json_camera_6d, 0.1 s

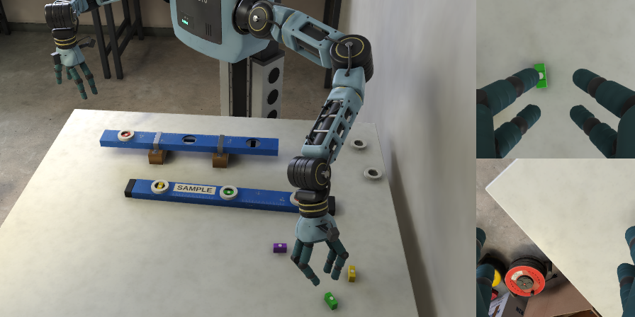R -494 -224 1492, 0 77 63, 75 42 -51, 112, tips 19 -66 131, 19 66 131, -19 66 131, -19 -66 131. L 176 243 1034, 15 97 20, -95 20 -24, 27, tips 18 22 131, 19 -21 131, -19 -21 131, -19 21 131. Base. Camera 929, 0 -77 -63
{"right": {"position": [-0.494, -0.224, 1.492], "rotation": [0.659, -0.475, 0.583, 0.752, 0.419, -0.509], "gripper": 0.112, "thumb": [0.019, -0.066, 0.131], "index": [0.019, 0.066, 0.131], "middle": [-0.019, 0.066, 0.131], "ring": [-0.019, -0.066, 0.131]}, "left": {"position": [0.176, 0.243, 1.034], "rotation": [0.276, 0.155, -0.949, -0.950, 0.195, -0.244], "gripper": 0.027, "thumb": [0.018, 0.022, 0.131], "index": [0.019, -0.021, 0.131], "middle": [-0.019, -0.021, 0.131], "ring": [-0.019, 0.021, 0.131]}, "base": [0.000, 0.000, 0.000]}

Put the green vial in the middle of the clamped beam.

{"right": {"position": [-0.494, -0.224, 1.492], "rotation": [0.659, -0.475, 0.583, 0.752, 0.419, -0.509], "gripper": 0.112, "thumb": [0.019, -0.066, 0.131], "index": [0.019, 0.066, 0.131], "middle": [-0.019, 0.066, 0.131], "ring": [-0.019, -0.066, 0.131]}, "left": {"position": [0.207, 0.269, 1.019], "rotation": [0.370, 0.110, -0.922, -0.905, 0.268, -0.331], "gripper": 0.027, "thumb": [0.018, 0.021, 0.131], "index": [0.019, -0.021, 0.131], "middle": [-0.019, -0.021, 0.131], "ring": [-0.019, 0.021, 0.131]}, "base": [0.000, 0.000, 0.000]}
